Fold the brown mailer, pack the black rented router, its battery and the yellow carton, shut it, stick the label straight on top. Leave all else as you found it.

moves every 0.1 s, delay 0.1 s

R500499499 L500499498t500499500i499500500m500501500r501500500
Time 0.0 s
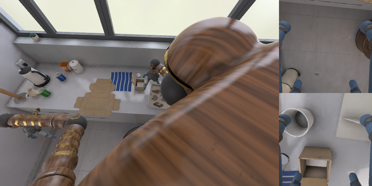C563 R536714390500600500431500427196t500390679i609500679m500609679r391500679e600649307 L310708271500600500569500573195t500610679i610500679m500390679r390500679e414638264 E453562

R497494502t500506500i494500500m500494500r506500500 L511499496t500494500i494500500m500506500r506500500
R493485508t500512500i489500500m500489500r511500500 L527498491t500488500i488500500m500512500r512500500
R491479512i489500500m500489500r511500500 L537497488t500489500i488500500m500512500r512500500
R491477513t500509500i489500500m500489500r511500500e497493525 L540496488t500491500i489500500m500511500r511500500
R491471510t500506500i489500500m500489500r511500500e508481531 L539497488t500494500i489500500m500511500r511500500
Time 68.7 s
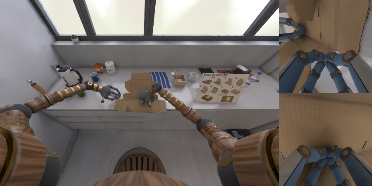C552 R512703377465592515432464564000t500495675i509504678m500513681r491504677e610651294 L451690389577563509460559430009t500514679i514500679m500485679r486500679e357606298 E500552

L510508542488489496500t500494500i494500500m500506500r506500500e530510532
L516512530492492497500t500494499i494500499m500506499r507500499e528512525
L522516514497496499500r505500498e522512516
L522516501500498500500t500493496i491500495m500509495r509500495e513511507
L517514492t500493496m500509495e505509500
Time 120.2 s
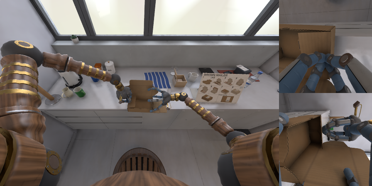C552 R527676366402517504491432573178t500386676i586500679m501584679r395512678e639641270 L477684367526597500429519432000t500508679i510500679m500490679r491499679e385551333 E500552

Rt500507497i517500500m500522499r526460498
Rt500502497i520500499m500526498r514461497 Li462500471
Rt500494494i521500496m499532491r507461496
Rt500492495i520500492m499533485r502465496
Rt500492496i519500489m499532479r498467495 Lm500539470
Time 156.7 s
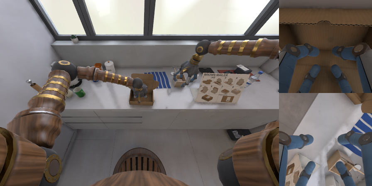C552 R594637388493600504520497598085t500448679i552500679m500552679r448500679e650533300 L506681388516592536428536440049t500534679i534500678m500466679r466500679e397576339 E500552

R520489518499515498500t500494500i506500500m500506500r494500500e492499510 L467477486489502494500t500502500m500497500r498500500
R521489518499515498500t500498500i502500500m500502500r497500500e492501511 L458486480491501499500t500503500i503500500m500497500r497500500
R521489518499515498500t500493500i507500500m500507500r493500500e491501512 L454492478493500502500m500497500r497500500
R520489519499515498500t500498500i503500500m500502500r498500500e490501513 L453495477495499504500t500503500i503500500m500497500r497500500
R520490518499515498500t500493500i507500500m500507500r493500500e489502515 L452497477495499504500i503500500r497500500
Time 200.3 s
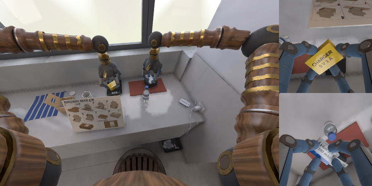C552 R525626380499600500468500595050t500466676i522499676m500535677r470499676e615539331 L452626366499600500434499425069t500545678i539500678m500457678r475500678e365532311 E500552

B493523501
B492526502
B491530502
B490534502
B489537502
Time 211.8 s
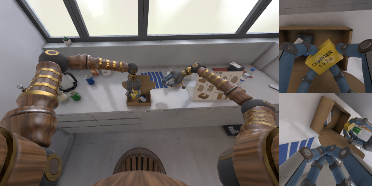C552 R559658397423564500440428534003t500490681i511501681m500512680r489501681e648604298 L490674380500600499429500429069t500545678i539500678m500457678r475500678e401565341 E500552

R499500500i490500495r510500495 L499500500
R498500501m500492496 L498500501
Rt500507496i491500495r509500495
hold
Rt500506496
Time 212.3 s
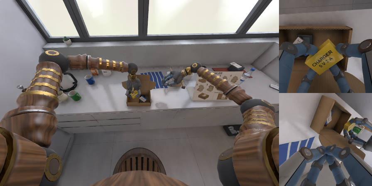C552 R559659397423564500440428534003t500490680i511501681m500512681r489501681e648604299 L490674381500600499429500429069t500545678i539500678m500457678r475500678e401565341 E500552

Ri491500495m501492495r509500495
L499506500501499502500
Ri492501496 L500521503501497505500
Rr508501496 L501532505500497505500
Rt500506497m500493496 L500533504500498504500e520520506
L499529501e515516504
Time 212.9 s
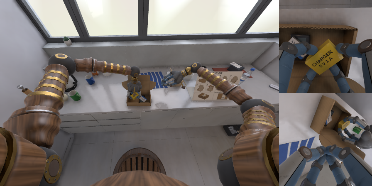C552 R559658397423564500440428534003t500490680i511501681m500513680r489501681e648604299 L490686383494600499432495427069t500545678i539500678m500457678r475500678e408572343 E500552

L499526499
R495501505t500505497 L499522498
R487510518r507501496 L499517498
R480517529500499500500i493501496e469504534 L499512500
R478520532e465502536 L499511500
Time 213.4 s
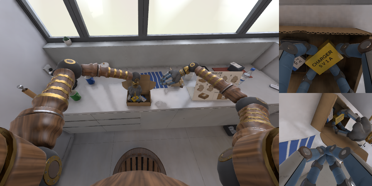C552 R554663405423563499440427534003t500490680i511501681m500513680r489501681e641605307 L490697383493600499432495427069t500545678i539500678m500457678r475500678e411579343 E500552

R478517528t500505497 L499509499
R476514517m500493496 L499506498
R475510504i493501496r507502496 L499504498
R475506492 L499505498m503522492r518498491
R482503483501502499500e505504494 L499507498
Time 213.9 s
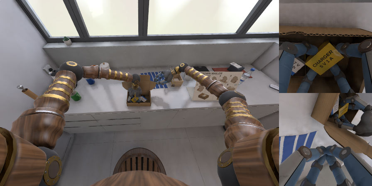C552 R542671412423564499440428533003t500490679i511502680m500513680r489502681e631609315 L490701383494600500432496427069t500546678i538501677m499458677r474501679e411581343 E500552

R497501476500504499500t500504497e518503482 L499508498
R504500471500507500500m500493496e526505472 L499509498m501520493r521499488
R501501468500511500500i494501496r506501496e529506465
R493501469500514500500e526504466
R486500472500516500500e522500472
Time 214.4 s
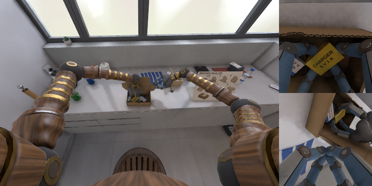C552 R539672397425564514447428545003t500490679i510502680m500513680r489502680e644610300 L490701384494600500432496427069t500546678i537501677m499458677r474501678e411582343 E500552

R481499476500516500500m500494497e517494481
R479499483500517500500e512488491
R480498489500517501500e508484499
R483498494500515501500t500503498m500494497r506501497e504487503
R486498497500515500500i495501497e499499502
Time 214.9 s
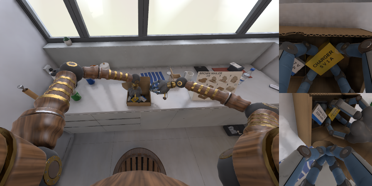C552 R531671391432564535462428558003t500490679i511502679m499513679r488501680e652603295 L490701384494600500432496427069t500547678i537501677m498458677r474501678e411582344 E500552

R486498498500515500500r506501496
R486499499500515500500 L499509498
R486499501500516500500m501495497r506500497
R486499504500518500500r506500497
R486500506500519499500
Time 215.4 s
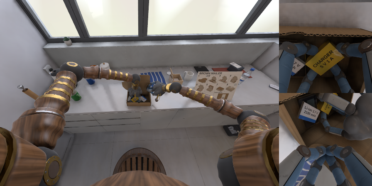C552 R524670392446564555484428568003t500490679i511502679m499512679r488501680e645622289 L490701384494600500432496427069t500547678i537501677m498458677r474502678e411582344 E500552

R486500507500520499500m501496497
R487500508501520499500
R488501509501520499500e460537502
R489502511500520499500r505500497
R489502512500520499500
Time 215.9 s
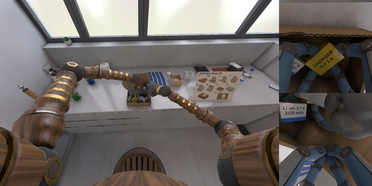C552 R519670396466564569506428569004t500490679i511502679m499513678r488501680e626644288 L490701384494600500432496427069t500547678i537501677m498458677r474502678e411582344 E500552

R495502507500510499500t500500499i500501500m501501501r500500499
R504501498500495499500
R511500493500486499500
R513500492500483499500t500500499m501499500r501500500e536472498
R512501492500482500500e537466501
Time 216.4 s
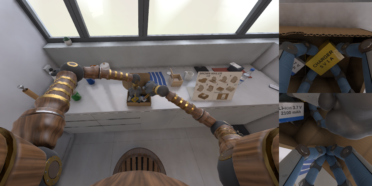C552 R520670395462564567500428569006t500488678i512502680m500514679r487501679e630641287 L490701384494600500432496427069t500547678i537501677m498458677r474502678e411582344 E500552

R511501492500482500500t500498500i501500499r499499500 L498509498
R511501494499482500500t500495500i502500499m501498499r496500499
R512502496499482499500t500495500i502501499
R513502497499481499500t500496500i503501500r497500500
R514501498499481500500t500501499i497501497m501498497r504500498
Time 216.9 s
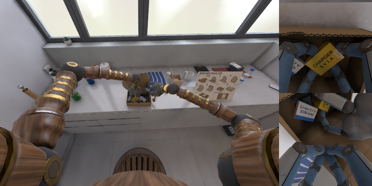C552 R526671391441564548474428564010t500483678i515502679m500513679r484500679e647618290 L490701384494600500432496427069t500547678i537501677m498458677r474502678e411582344 E500552

R514500500500483500500t500509495i489501492m501490492r514500492
R513500502500484500500t500514492i481501487m501483487r522500487e508463515
R511500503499486500500t500513493i482502488m501483488r519500488e501484509
R509499504499489500500t500507497i488502493m501489493r513500493e498493507
R507500505500491500500t500500501i497502499m500498499r503500499e496500506
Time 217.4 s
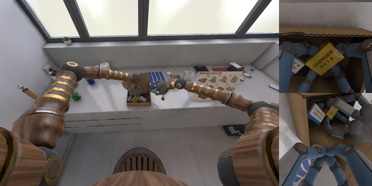C552 R532671391431564533461428557001t500489675i511501676m500510675r490500676e652601296 L490701384494600500432496427069t500547678i537501677m498458677r474502678e411582344 E500552

R507500504500491500500t500496502i502502501m500503501r499499501e496504504
R508498501500492499500i502501501r499499500
R510494497499493498500
R514490488498497495500t500503499i496501498m500496498r505500497
R517485477497503493500t500509495i487501492m500488492r513500492
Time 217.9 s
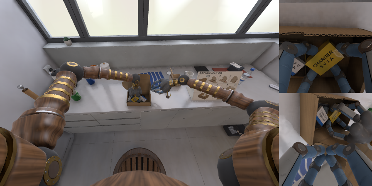C552 R539668388431568524451431553006t500487677i513502677m500512676r488499677e653599295 L490701384494600500432496427069t500547678i537501677m498458677r474502678e411582343 E500552

R518481469497507491500t500512493i482501488m501482488r519500488e519453491
R518480467496508490500t500507495i488501492m501488492r513500492e517447492
R513486477497505493500t500500499i498501499m501498499r503500498e510462495
R505494490t500497502i503501502m500503502r498500501
hold
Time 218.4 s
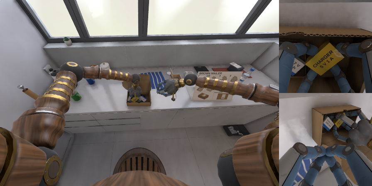C552 R546661377441576527449439561005t500487676i512501676m500512676r489499676e661578290 L490701384494600500432496427069t500547678i537501677m498458677r474502678e411582344 E500552

hold
Rt500502499i496500498m500496498r505500498
Rt500508495i488500492m501488492r513500492
Rt500512492i483500488m501482488r519500488
R499500500t500507496i490501493m501489493r512500493
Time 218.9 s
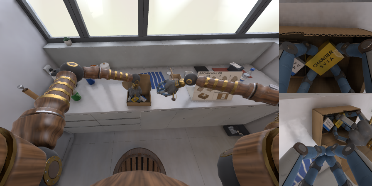C552 R546662377441576527449439561003t500488676i510501675m500511675r490499676e661578290 L490701384494600500432496427069t500547678i537501677m498458677r474502678e411582344 E500552

Rt500500501i500501500m501499500r502501499
Rt500497502i504501503m501503502r498501502
Ri503501502r499501501
hold
Rt500503498i495500497m501495497r505501497
Rt500509495i486500492m500486492r514500492
Rt500512492i482500488m500481488r518501488
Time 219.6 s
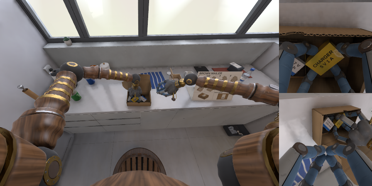C552 R546662377441576527449439561004t500488676i511501675m500512675r490500676e661579290 L490701384494600500432496427069t500547678i537501677m498458677r474502678e411582344 E500552

Rt500507495i488501493m500487492r512500492
Rt500500499i498501499m501497498r503500498
Rt500497502i503500502m501502501r498500501
Rr498500501
Rt500499501
Rt500503499i496501498m501495498r504500498
Rt500509495i488501493m501487493r513500493
Rt500512493i483501489m501482489r518500489
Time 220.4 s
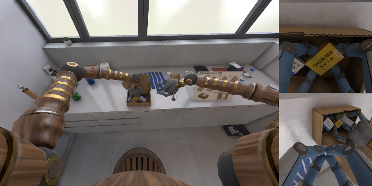C552 R546662377441576527449439561005t500487677i512500676m501512676r490500676e661579290 L490701384494600500432496427069t500547678i537501677m498458677r474502678e411582344 E500552

Rt500509494i487501491m501486491r514500491
Rt500502498i496501497m501496497r505500497
Rt500497501i503501502m500502501r498500501
Rm500502501r498501501
Ri502500501
Rt500502500i498500499m500498499r502501499
Rt500508496i490500493m500489493r511501493
Rt500513493i483501489m500482489r518501489
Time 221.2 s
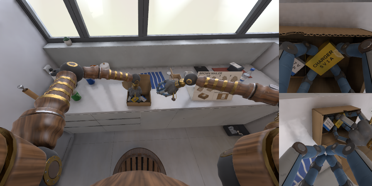C552 R546662377441576527449439561006t500487677i512500676m501512676r489501676e661579290 L490701384494600500432496427069t500547678i537501677m498458677r474502678e411582344 E500552

Rt500509494i486501491m500486491r514501491
Rt500502499i496501498m500496498r504500498
Rt500497501i503500502m500502501r497500501
hold
hold
Rt500501499i498500499m500498499r502500499
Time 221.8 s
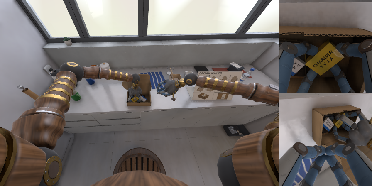C552 R546662377441576527449439561008t500486677i513500677m501514676r488501676e661579290 L490701384494600500432496427069t500547678i537501677m498458677r474502678e411582344 E500552

Rt500508496i490501494m500489494r511500494
Rt500512493i483501489m501482489r518500489
Rt500510495i487501491m501486491r514500491
Rt500502499i496501498m500496498r504500498
Rt500497502i503500502m500503502r498500502
hold
Ri502500501r499500501
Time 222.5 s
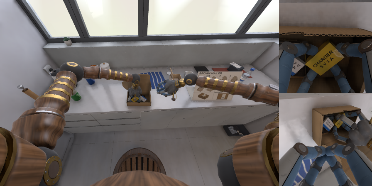C552 R546662377441576527449439561007t500487677i513500676m501513676r489501677e661579290 L490701384494600500432496427069t500547678i537501677m498458677r474502678e411582344 E500552

Rt500502499i498500499m499498498r502500498
Rt500508496i489500494m499488493r511500493
Rt500513492i481500488m499481488r518500488
Rt500509494i485500491m499485491r514500491
Rt500502499i495500498m500495498r505500498
Rt500497501i502500501m500502501r498500501
Ri502500501m500502501r498500501
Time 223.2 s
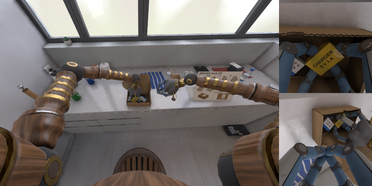C552 R546662377441576527449439561007t500486677i512499676m501513676r489500677e661579290 L490701384494600500432496427069t500547678i537501677m498458677r474502678e411582344 E500552

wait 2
Rt500506497i490500495m500491495r508500495
Rt500512494i482500490m500483490r516500490
Rt500513493i481501489m500482489r517500489
Rt500505498i492501496m499492496r507500496
Rt500498501i501501501m499502501r498500501
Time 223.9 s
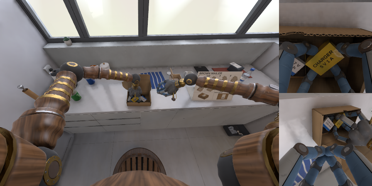C552 R546662377441576527449439561004t500488677i510499676m501512676r491500676e661579290 L490701384494600500432496427069t500547678i537501677m498458677r474502678e411582344 E500552

Ri501500501
Ri501500500r498500501
hold
Rt500503499i496500498m499496498r504500499
Rt500508495i488500493m499488493r512500493
Rt500513492i482500488m499482488r518500488
Rt500506496i490500494m499491494r509500494
Rt500499501i500500501m500501501r499500501
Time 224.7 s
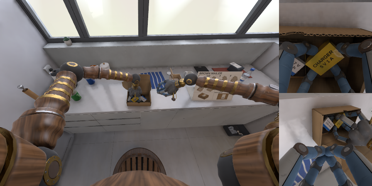C552 R546662377441576527449439561005t500487677i510500676m500512676r490500676e661579290 L490701384494600500432496427069t500547678i537501677m498458677r474502678e411582344 E500552

Rt500498501i502500501m500502501r497500501
Rr498500501
hold
Rt500503498i496500498m500496498r504500498
Rt500509495i488500493m500488493r512500493
Rt500513492i482500488m500482488r518500488
Rt500506497i491500495m500491495r509500495
Rt500499501i501500501m500500501r499500501
Rt500498501i502500502m500502502r498500502
Ri501500501m500501501
hold
Rt500503498i496500497m500496497r504500497
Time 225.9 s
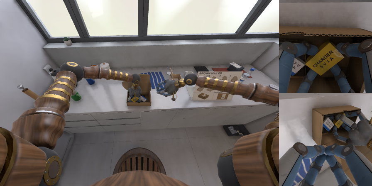C552 R546662377441576527449439561005t500487676i510500676m500512675r491500675e661579290 L490701384494600500432496427069t500547678i537501677m498458677r474502678e411582344 E500552

Rt500509495i488500492m500488492r512500492
Rt500513492i482500488m500482488r518500488
Rt500509495i488500492m500487492r512500492
Rt500502499i497501499m500497499r502500499
Rt500498501i502501501m500502501r498500501
Rr498500501
Lt500481494i477499491m502522492r524498487
Rm500499500 L500506498t500474489i467499484m502532485r534498479
Rt500508495i489500493m500488493r511500493 L502504498t500478492i472499488m501527489r528499484
Rt500517489i476501483m500476483r524499484 L502503498t500492498i489500497m501511497r511500495
Rt500521487i472501479m500471478r528500479 Lt500501500i501500500m500499500r499500500
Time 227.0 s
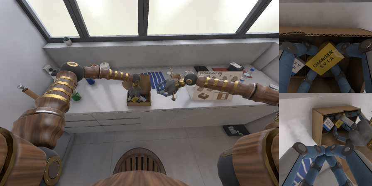C552 R546662377441576527449439561005t500488676i509500675m500512675r491500675e661578290 L491701384494600500432496427069t500547679i537501677m498459676r474502678e412582343 E500552

Rt500513492i481501487m500480486r519500487 Lt500501500i501500500
Rt500506496i490500494m500489494r510500494 Lt500501499i502499500m500498500r499499499
Rt500500499i499500500m499498499r501500500 Lt500501499i502500500m500498500r499499499
Rt500497501i504499502m499503502r496500502 Lt500503499i504500500m500496500r498500499
Lt500503500r498500500
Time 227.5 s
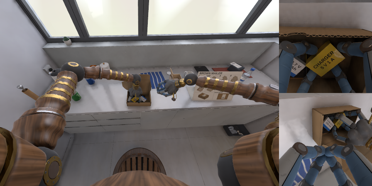C552 R546662377441576526449439561008t500486677i510500676m500513676r490500676e661578289 L491702383493600500432495427075t500550678i540501677m498455677r471502678e412582343 E500552

L499499498t500502500m500499500r498500500
Rt500503498i496500498m500496497r504500498 L499491499t500499500i503500500m500502500
R498500498500500499500t500513493i482500489m500481488r518500489 L499482499t500500501i507499502m502498502r484498501e501490502
R489500492499501492500t500521486i470500478m500470477r529500478 L499477499t500497501i505499502m502498502r484498501e500486502
R478500486498502485500t500517490i477500483m500476483r523500483 L498476497t500497501i501499502m502500502r488499501e497485501
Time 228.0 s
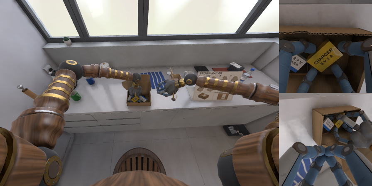C552 R544662375445579526446442561004t500488676i509500675m500511675r492500675e659575293 L491695383493600500432495427079t500552679i547501678m499453678r459500679e410578344 E500552

R472501483498503482500t500509494i486500490m500485490r514500490 L496475496t500495500m501502500
R472501482498503481500t500503498i495500497m500494497r505500497 L495476495t500495500i495500500m500504500r502500500
R473501482498503481500t500497501i504501502m501503502r496499502 L495478494t500495500m500504500r503500500
R473501483498503481500t500497501i504500502 L495479494500500499500t500495500i495500500m500504500r505500500
R471503487498503480500 L493480497500501497500t500495500i496500500m500504500r504500500
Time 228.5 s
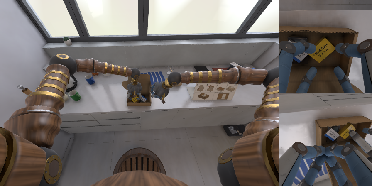C552 R530663366479595525433468567010t500485677i512500677m501514676r488499676e641562317 L489681381495600500432497427066t500543679i542500679m500457679r458500679e405569342 E500552

R468506491498502481500t500503499i497500498m500496498r503499498 L490483499500502496500t500498499i497500499m500503499r503500499e483491494
R467513507499501487500t500513493i482501489m500481489r517500489 L486487501501503494500t500490497i486500495m500514496r514500495
R468518524500501493500t500521487i470501478m500470478r529500479e452512531 L484488503502504492500t500496500i496500500m500503500r504500500
R473523530t500516490i476501483m500476483r523500484e460517523 L483490504502505491500i498500501m500502501r502500501
R478525528t500509494i486500490m500486490r514500491e468521516 L482491505502505490500t500499502i501500503m500500503r499500503
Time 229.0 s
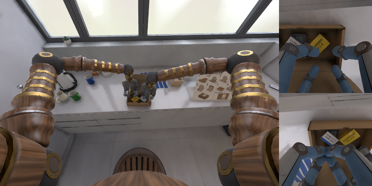C552 R515673375496597524430480569003t500488676i509499675m500510675r492499674e614564337 L482675382508600503427508432054t500537678i535500678m500464678r465500678e392566336 E500552

R487528521t500503498i495500497m500494497r505500497e480524509 L482492505502505489500t500497501i497500501m500502501r503500501
R495531513t500496501i504500502m499503502r496501502e487523505 L482491506502505489500t500495500i496500500m500504500r504500500
R499532508m499503502r496501502 L482492506502505489500t500495500i494500500m500506500r505500500
R501532506 L481492506502505489500t500495500i495500500r505500500
R501527505t500503498i496500498m500497497r503501498 L481492506502505489500t500495500i495500500m500505500r505500500
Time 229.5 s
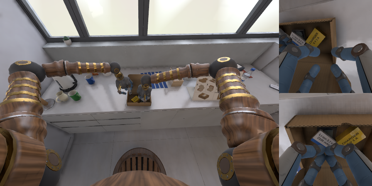C552 R512688382496597524430480569010t500484677i512499676m500514677r488500676e607576340 L473670386527596505424524439042t500531679i530500679m500469679r470500679e373571324 E500552

R501522503t500513493i482500489m500481488r518500489 L481493506502505489500t500495500i494500500m500506500r505500500e477515479
R501516500t500522487i470500478m500470478r529500479 L482493506502505489500t500495500i495500500m500506500r505500500e480516480
R501512499t500519488m500473480 L482492507502505490500t500495500i495500500m500506500r505500500e483523480
R501507499500500500500t500512493i481500488m500482488r517500488 L482492507502505490500t500495500i495500500m500506500r506500500e485525480
Rt500505497i490500494m500490494r509500494 L482493506503505489500t500494497i491500496m500509496r509500496e487523481
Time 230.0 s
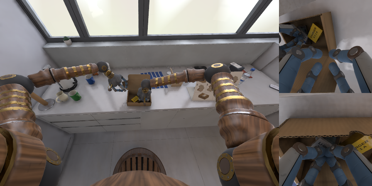C552 R513697383496597524430480569003t500489675i509500675m500511675r491500674e605582340 L462666391548588505426544449025t500522679i522500679m500477679r478500679e361581312 E500552

Rt500499501i499501500m500499500r500499500 L482494507503505489500t500487493i480500489m500520489r519500489
Rt500495502i503501502m500503502r495499502 L482493507502505489500t500497500i496500500m500504500r503500500
Rt500503498i492501495m499491495r507499496 L483493507502506489500
Rt500512491i479500484m499478483r520499485 L483493507502505489500t500503504i504499505m500496505r495499505
Rt500518488i471500477m500469476r529499478 L483493507502505490500t500498502i499500502m500502502r501500502
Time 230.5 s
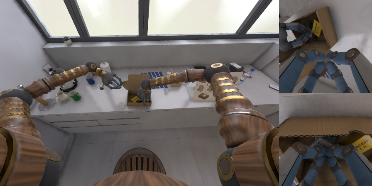C552 R513697383496597524430480569004t500489674i509501675m499512675r490500675e605582340 L454662394564577503431559458015t500518678i516500678m500483679r483500678e357594302 E500552

Ri472500478m500469477 L484494508502505490500t500496501i496500501m500504501r503500501e504518497
Rt500517489i472500479r527500480 L488498514502505490500t500495500i495500500m500505500r504500500
Rt500517489m500469478r528500480 L494502522502505490500t500494500i494500500m500506500r505500500
Rt500518489 L507511529501503494500t500494499i494500499m500507499r505500499
Ri471499479m501468478 L518519533t500494499i494500499m500507499r505500500e535509534
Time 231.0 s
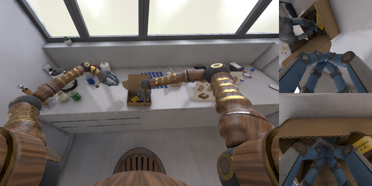C552 R513697383496597524430480569002t500490674i508501674m499511675r491500674e606582340 L449663405577564499439572466005t500512680i512500680m500488681r487500680e364604306 E500552

Rt500516490i474499480m501470479r526500481 L526520529500500500500t500494498r506500499e535505532
Rt500510494i481499487m500478486r519500488 L528517521t500494499i494500498r507500499e531505526
Rt500504497i489500493m500486492r510501494 L529512505t500493497i490500495m500510495r508500496e518506512
Rt500498501i498500499m500495498r502501499 L527506489r508500495e503506499
Rt500495502i503501501m500500501r497501501 L513502477501497501500i491500495r507500495e487506485
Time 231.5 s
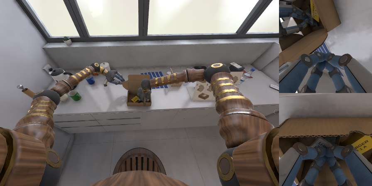C552 R512696383496597524430480569005t500489674i509501676m499513677r490500676e605581340 L464671410577564499440572466002t500511681i511500681m500489681r488500680e375607315 E500552

Rt500504499i491500495m500488493r509501495 L499500471501494501500t500493496i490500495r508500496e476506474
Rt500513492i477500484m500474482r523500484 L497499468500490500500i491500495e471506466
Rt500519488i469499477m500465474r531500477 L503500467500487500500e472505465
L511500470500485500500e476501469
Rt500518489m501467475 L518499473500484500500t500494496i492499495e481496477
